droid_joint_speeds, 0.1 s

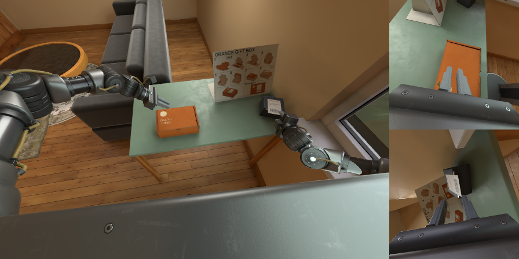R joints 14 68 -65 114 42 -49 -30, 508 -491 131, 85 -28 -44, -42 13 -90, 36. L joints 83 26 -110 72 -28 27 -119, 629 85 155, 5 -70 -71, -100 -6 0, 13. Torso joints 789. Base. Head -6 58. Camera 119 -7 710, 53 -5 -85, -10 -99 0

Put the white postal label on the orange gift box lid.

[0.01, 0.05, 0.02, -0.01, -0.17, 0.01, 0.19, 0.67, 0.00, 0.00, 0.00, -0.01, 0.00, 0.00, 0.00, 0.88, 0.001, 0.000, 0.000, 0.00, 0.00, 0.00]
